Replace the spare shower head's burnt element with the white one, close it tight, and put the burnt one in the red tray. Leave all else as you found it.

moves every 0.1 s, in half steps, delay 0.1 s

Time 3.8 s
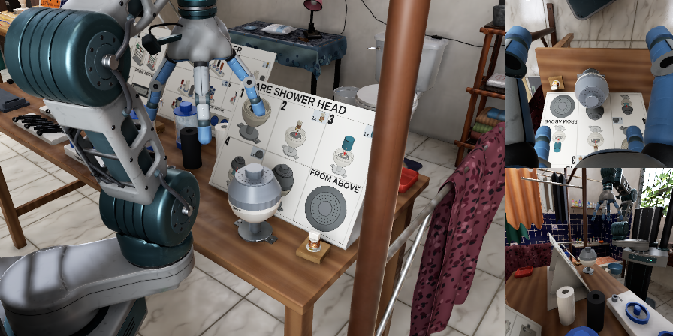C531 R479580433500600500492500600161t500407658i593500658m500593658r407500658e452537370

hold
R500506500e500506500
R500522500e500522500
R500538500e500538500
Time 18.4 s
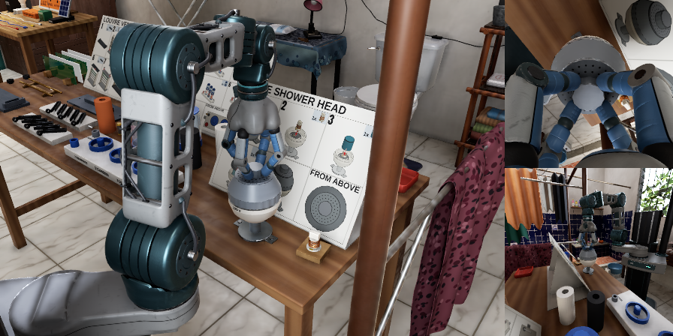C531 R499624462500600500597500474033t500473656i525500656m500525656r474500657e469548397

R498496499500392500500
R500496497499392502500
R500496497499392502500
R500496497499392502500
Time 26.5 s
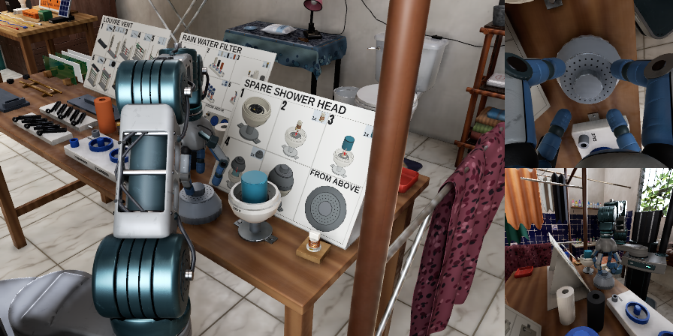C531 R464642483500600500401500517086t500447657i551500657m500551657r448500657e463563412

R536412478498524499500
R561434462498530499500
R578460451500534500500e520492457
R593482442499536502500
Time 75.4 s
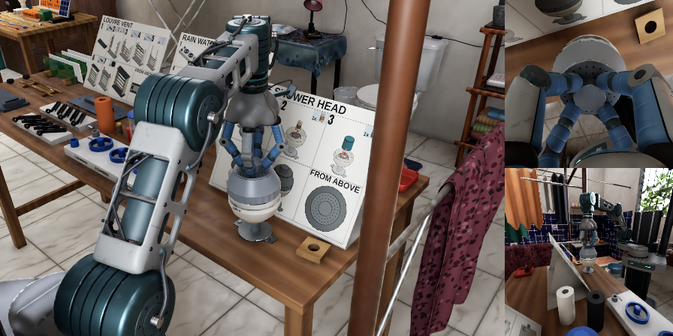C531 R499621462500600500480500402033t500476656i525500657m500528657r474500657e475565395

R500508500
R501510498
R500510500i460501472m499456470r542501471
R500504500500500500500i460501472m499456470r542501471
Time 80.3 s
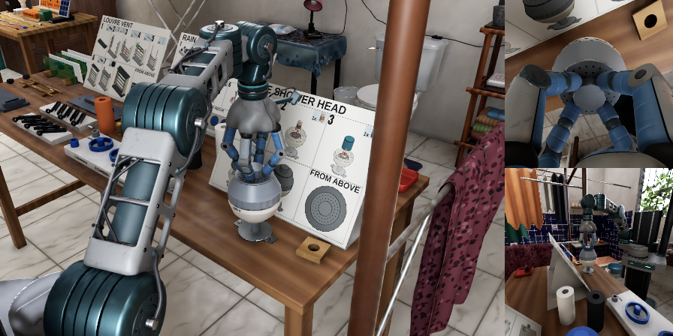C531 R500624462500600500469500405035t500474657i527500657m500529657r473500657e469568398

R497496497500454500500t500490500i509500500m500510500r491500500
R498498499500414500500t500489500i509500500m500506500r493500500
R500500500500394500500t500493500i505500500m500503500
R500500500500390500500t500499500
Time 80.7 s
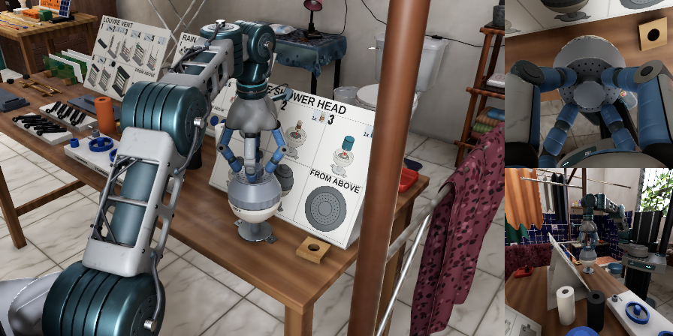C531 R499624461500600500500500400053t500464657i535500657m500537657r465500657e469567397

R502498501500390500500e505506497
R502498501500390500500e506514502
R502498501500390500500
R501498498500390500500
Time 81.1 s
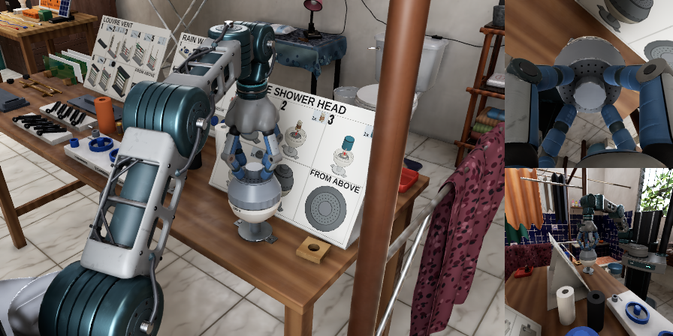C531 R499624462500600500573500431055t500463657i537500657m500537657r464500657e470567396

R501500498500390500500e508462494
R500502500500390500500
R499500502500390500500
R498498499500392500500
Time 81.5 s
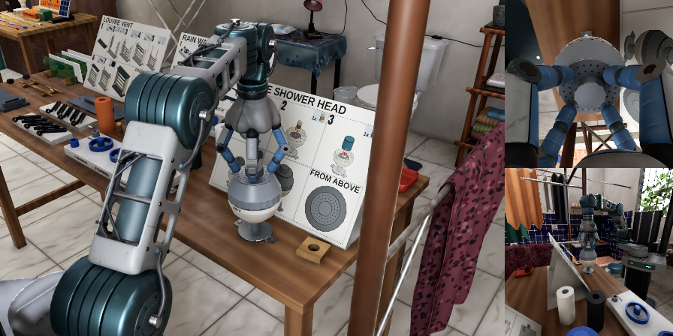C531 R499624462500600500599500516055t500463657i537500657m500537657r464500657e472562394

R500500500500390500500
R500502500500390500500
R500500500500390500500e502498501
R500498500500390500500
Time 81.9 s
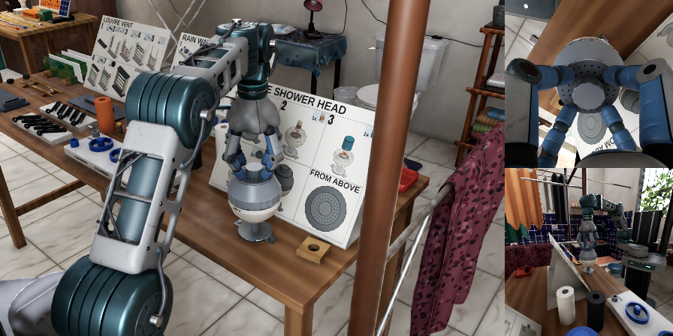C531 R499624461500600500565500576055t500463657i537500657m500537657r464500657e472563394

R499500502500390500500
R500500500500390500500
R500500500500390500500
R500500500501390498500
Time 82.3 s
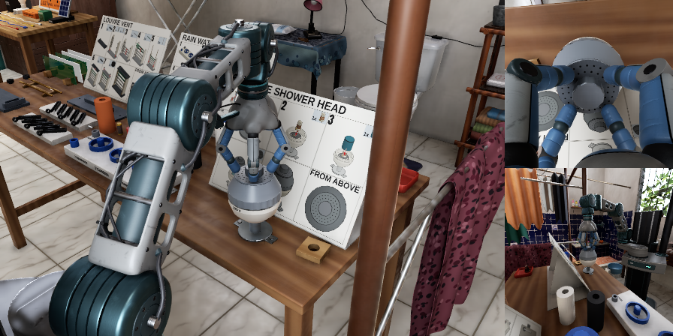C531 R499623461499600500480500598055t500463657i537500657m500537657r464500657e473565395

R500502500501390498500
R501500498500390500500
R502502501500390500500
R500502500500390500500e510500503
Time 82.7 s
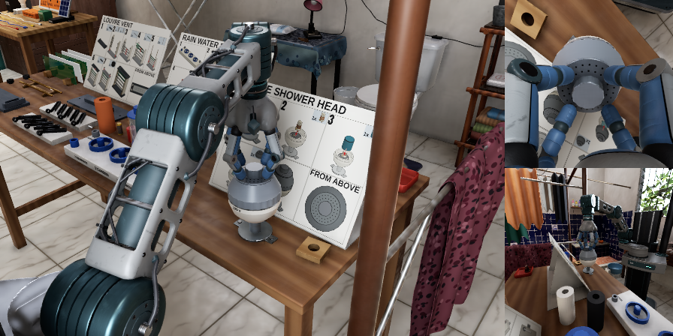C531 R499623461500600500415500553055t500463657i537500657m500537657r464500657e477568396

R498500499500392500500
R498500499500390500500
R502500501500390500500
R500500500498390499500
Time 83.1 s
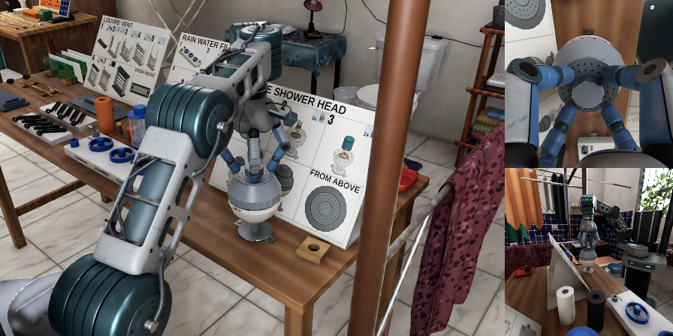C531 R499624461500600501403500474055t500463657i537500657m500537657r464500657e480568397

R500500500498392499500
R500502500499398502500
R500500500499436502500
R500500500499476502500
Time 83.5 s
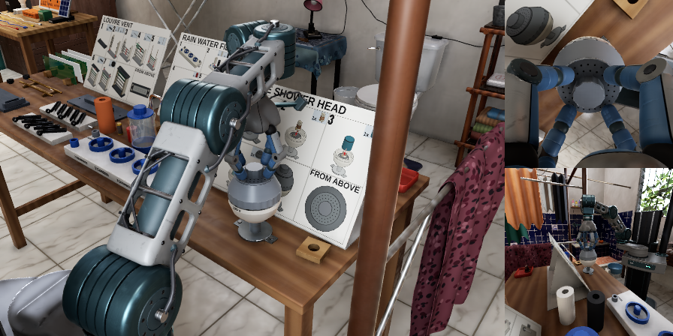C531 R499624461500600500447500415055t500463657i537500657m500537657r464500657e483568401

hold
hold
R500502500500502500500t500506500i495500500m500494500r506500500
R499504502t500512500i489500500m500488500r512500500
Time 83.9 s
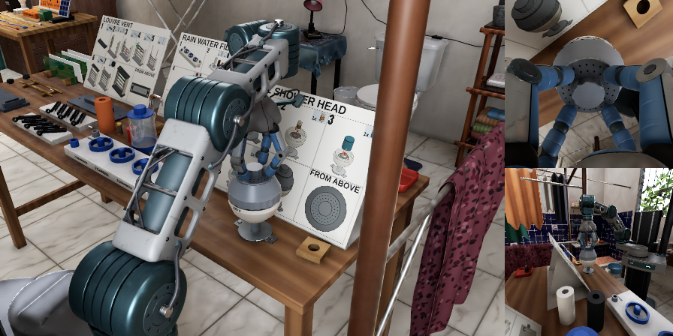C531 R499624461500600500451500413054t500464657i537500657m500537657r464500657e484567401

R500504500t500512500i489500500m500488500r512500500
R500502500500508500500t500505500i489500500m500490500r510500500
R500500500500546500500i499500499m500499499r501500499
R500502500500586500500t500513494i483500492m500482491r517500491
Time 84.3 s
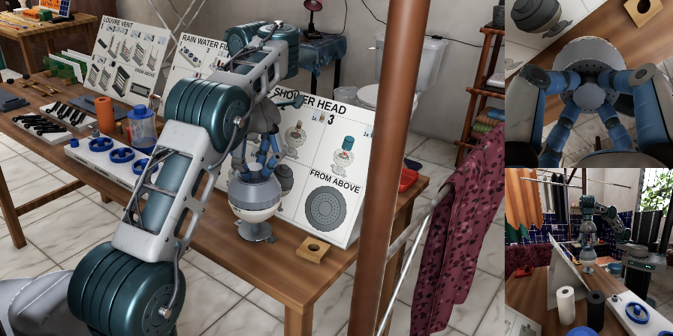C531 R499624462500600500446500416036t500472658i528500658m500528659r473500659e483568401

R500502500500608500500t500524487i468500481m500467480r533500480e478504479
R498500499500612500500t500530481i458500471m500457470r542500470
R498498499500610500500t500529483i459500472m500458471r541500472
R498498499501610498500
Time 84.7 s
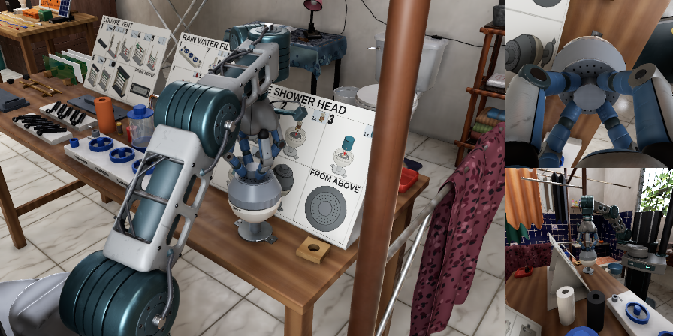C531 R499625462499600500402499478033t500475656i526500657m500526657r475500657e479568397

R498498499501610498500
R498498499500610500500
R497498500498610499500
R497498500498610499500
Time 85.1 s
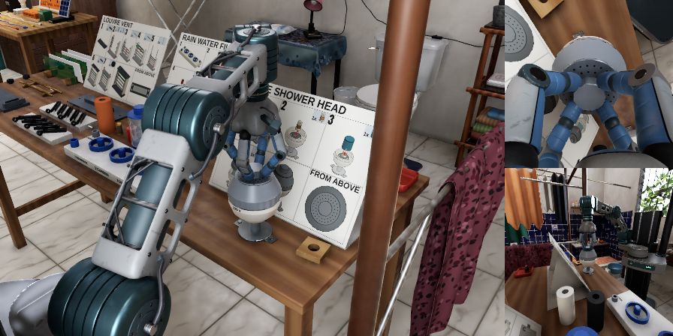C531 R499625462499600500412499547032t500475656i526500657m500526657r475500657e476568395

R497498500500610500500
R497498500500610500500
R497498500498610499500
R497498500498608499500
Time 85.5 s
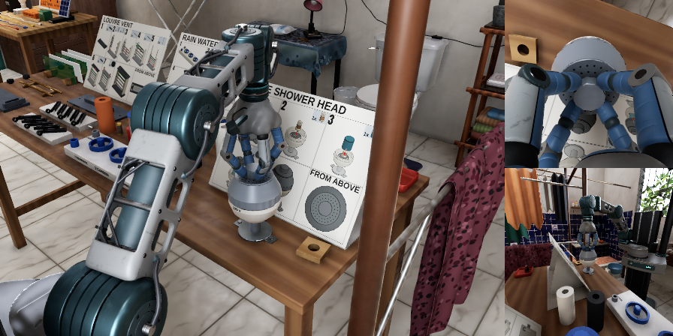C531 R499625461500600500483500599032t500475656i526500657m500526657r475500657e472566395

R497498500500608500500
R497498500500610500500e497496500
R497498500500610500500e508470494
R499498502500610500500e505468494
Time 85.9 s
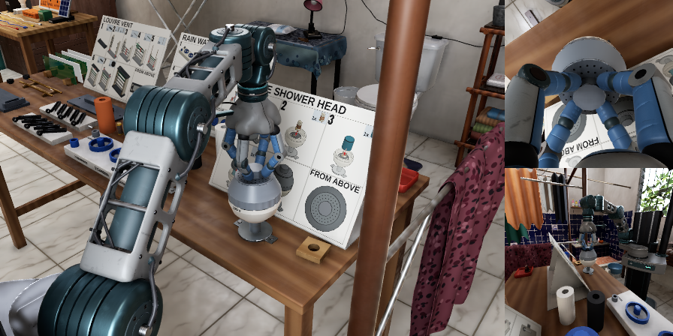C531 R499625461500600500559500580032t500475656i526500657m500526657r475500657e471565395

R497498500500610500500
R499498502500610500500e500498500
R499498502500610500500
R499498502500610500500
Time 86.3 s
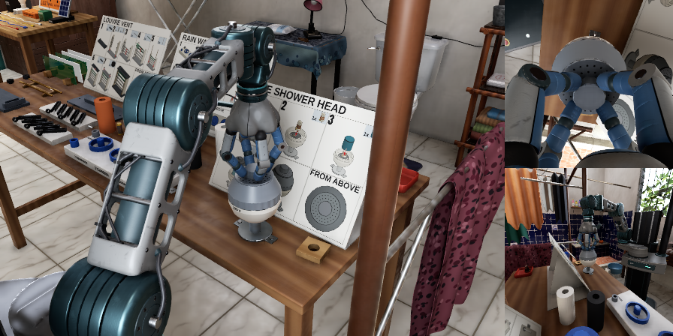C531 R499625461501600500597499523032t500475656i526500657m500526657r475500657e471563395

R499498502502610501500e503508500
R500498500502610501500
R500498500500610500500
R500498500500610500500e500502500
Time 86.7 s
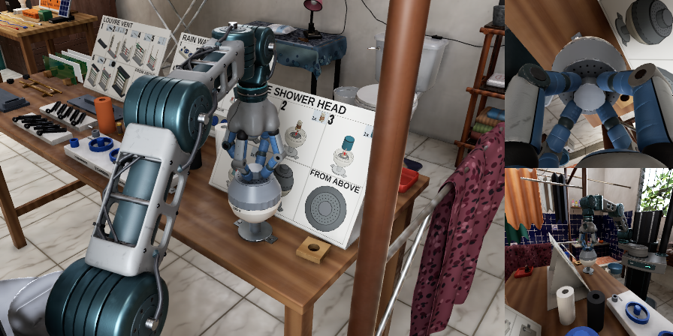C531 R499625461500600500578500437032t500475656i526500657m500526657r475500657e471565395

R500498500500610500500e501502498
R500498500500608500500e496522502
R500498500500596500500
R498498499503580500500
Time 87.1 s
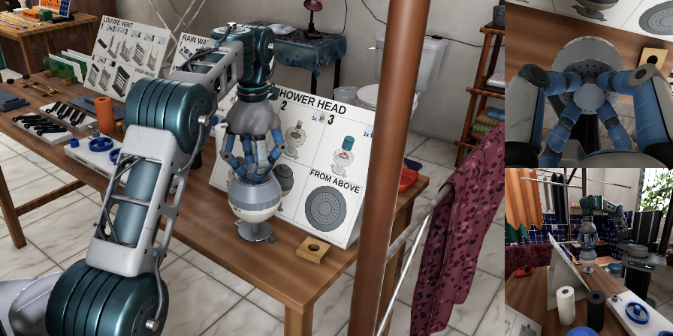C531 R499625462500600500510500401032t500475656i526500657m500526657r475500657e470568396

R498498499502562501500e487512512
R498498499500548500500
R498498499500536500500
R498498499500528500500
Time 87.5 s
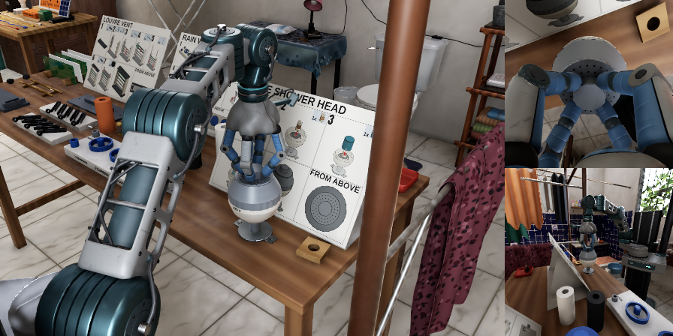C531 R499625462500600500471500404032t500475656i526500657m500526657r475500657e469570398

R498498499500522500500e497494513
R498498499500520500500
R498498499500514500500
R498500499500500500500
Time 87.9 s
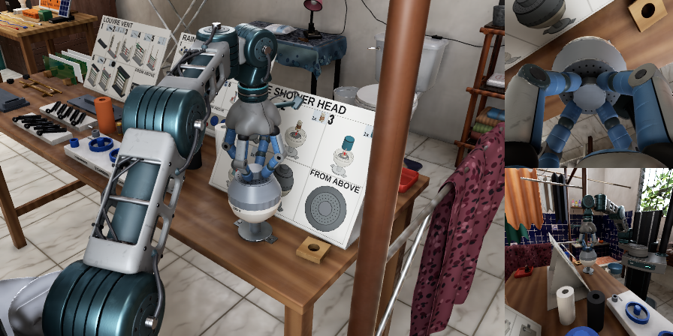C531 R499625462500600500455500411033t500475657i526500657m500526657r475500657e468569400

hold
hold
hold
hold
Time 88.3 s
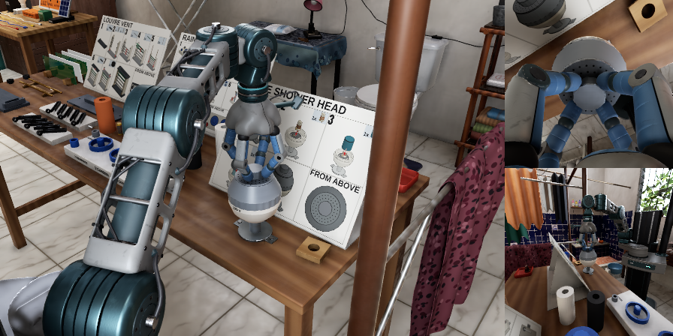C531 R499625462500600500457500410033t500475657i526500657m500526657r475500657e468569400

Rt500527485i461500474m500460473r539500474
R498498499t500513494i479500490m500479490r521500490
R498496499t500499500i501500500m500501500r499500500
Rt500498500i502500500m500502500r498500500
R500492500t500496500i504500500m500504500r496500500
R500472500t500489500i511500500m500512500r488500500
R500452497500496500500t500475500i526500500m500524500r476500500
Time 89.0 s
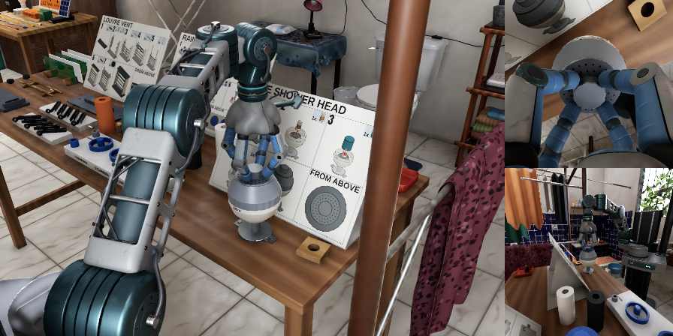C531 R499624461500600500456500410039t500471657i530500657m500529657r472500657e468569400

R493430489500482500500t500468500i533500500m500532500r468500500
R484420481500472500500t500465500i537500500m500536500r463500500
R478436476500472500500t500469501i537500500m500538500r461500500
R476460472498480499500t500471500i530500500m500529500r471500500
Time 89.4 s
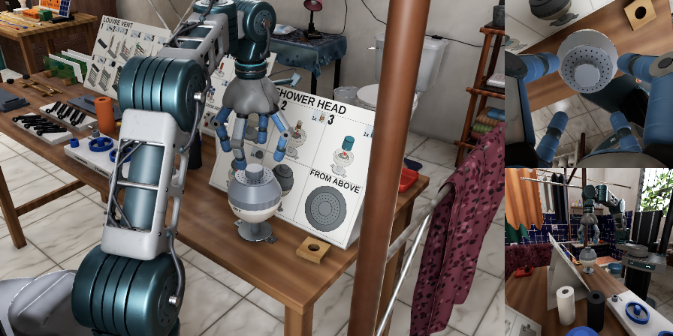C531 R497609459500600501469501405116t500431658i568500658m500566658r434500658e469553394

R479470472498484499500t500482500i520500499m500521499r479500499
R481470473500484500500t500490499m500511499r489500499
R479472475499484502500e476476472
R476474472499482502500e466482472
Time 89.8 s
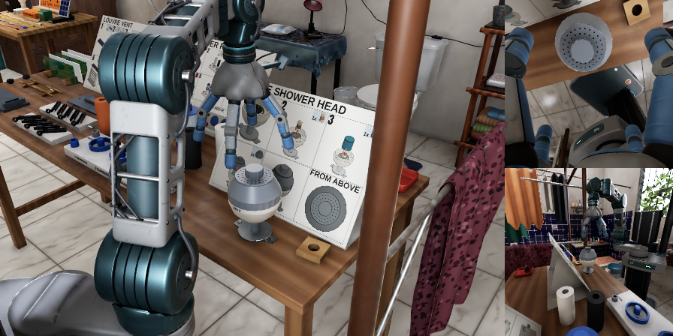C531 R493602453500600501481501402161t500407658i593500658m500593658r407500657e466546387

R469480474498478499500e468494470
R472478468498478499500
R479476466499474502500
R479476475499470502500
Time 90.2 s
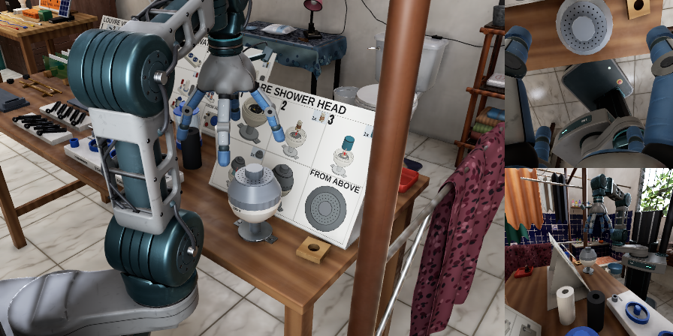C531 R487597447500600501496501400161t500407658i594500657m500594657r406500657e461546380

R484484484499476502500
hold
hold
hold
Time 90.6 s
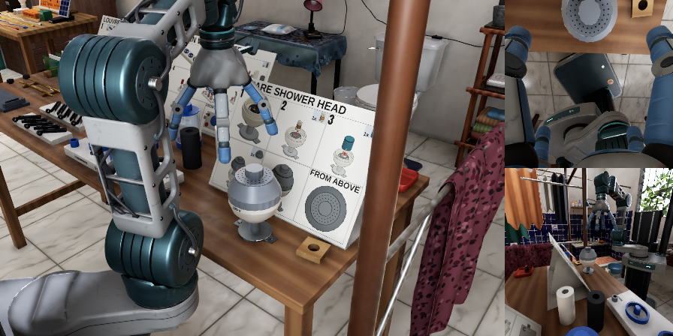C531 R485595444500600500510500400161t500407658i594500657m500594657r406500657e461546378

hold
hold
hold
hold
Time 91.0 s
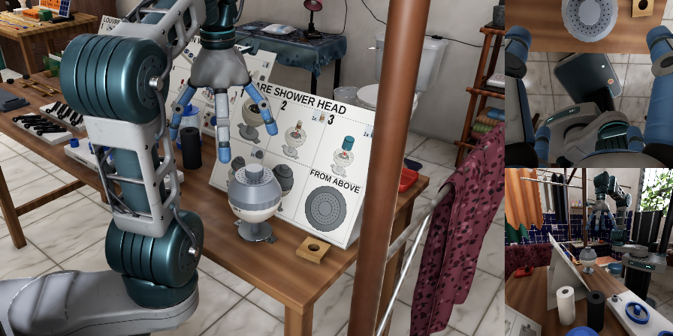C531 R485595444499600500510500400161t500407658i594500657m500594657r406500657e461546378

hold
hold
hold
hold
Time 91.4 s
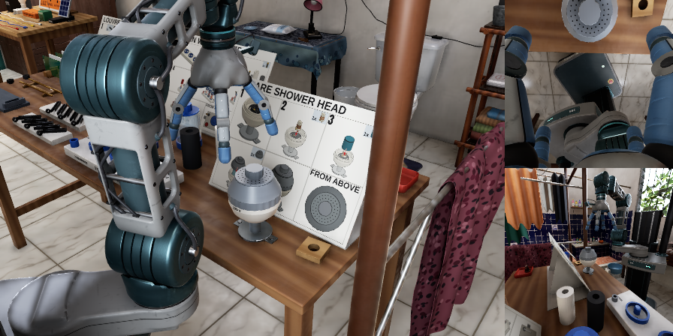C531 R485595444499600500510500400161t500407658i594500657m500594657r406500657e461546378

done
